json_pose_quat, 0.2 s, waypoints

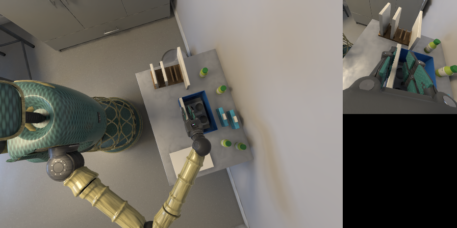R 685 -28 169, -15 78 -60, 98 19 0, 26. Base. Camera 599 -112 1154, 0 8 -100, 99 -12 -1
{"arm": {"position": [0.685, -0.028, 0.169], "rotation": [0.344, -0.572, -0.690, -0.282], "gripper": 0.026}, "base": [0.000, 0.000, 0.000]}

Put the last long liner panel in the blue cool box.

{"arm": {"position": [0.690, 0.038, 0.182], "rotation": [0.343, -0.576, -0.685, -0.285], "gripper": 0.036}, "base": [0.000, 0.000, -0.001]}
